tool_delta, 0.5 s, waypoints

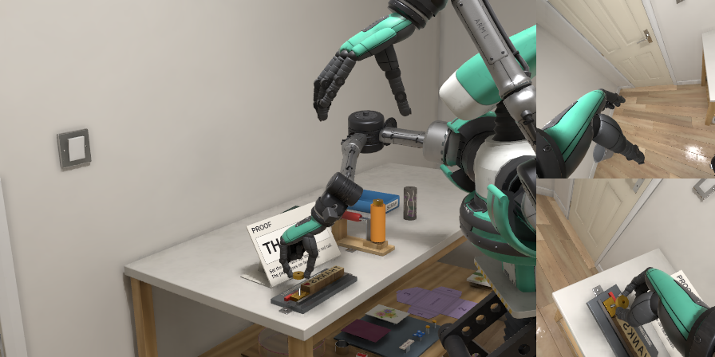R 45 576 1347, 0 100 2, -98 0 21, 12, tips 15 28 125, 16 65 125, 7 45 63, -10 42 56, -22 42 51. L 132 142 914, -1 100 0, 100 1 -4, 96, tips 15 12 123, 21 -106 124, 4 -106 125, -13 -107 122, -28 -104 102. Base. Camera 652, -1 25 97, 100 4 0

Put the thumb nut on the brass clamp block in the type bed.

R501499517500500500488t502518495i502483494m500500500r500500500l501499501 L500500499 B500500500
